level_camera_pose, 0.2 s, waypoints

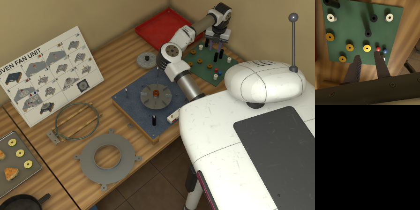R 285 1179 1141, 0 100 -1, 94 0 -34, 29. Base. Camera 1311, 0 83 56, 100 0 0
R571795535500600499594500466029 B500500500

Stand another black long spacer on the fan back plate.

R576801542500600500595500468029
